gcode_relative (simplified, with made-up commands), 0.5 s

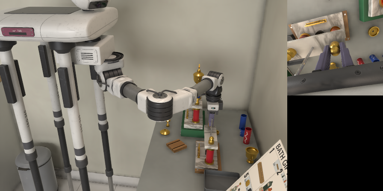R 705 53 167, 1 0 -100, -2 100 0, 23. Base. Camera 625 -1096 856, -19 88 -44, 98 20 -3

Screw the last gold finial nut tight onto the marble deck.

G91 G1 X-0.2 Y0.5 Z-8.5 A0.0 B0.0 C0.0 S0.2
